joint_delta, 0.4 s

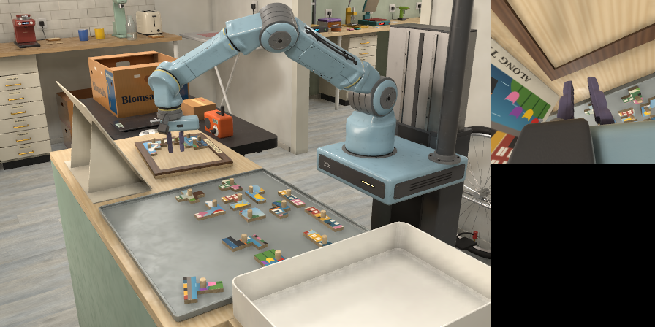R joints -4 53 -40 80 17 70 49, 635 -186 945, 0 -1 -100, -93 36 0, 21. Torso joints 542. Base. Camera 1134 1109 1417, -46 -81 -36, -86 50 -2

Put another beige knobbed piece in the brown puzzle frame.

R406494517502486497533500 B500500500
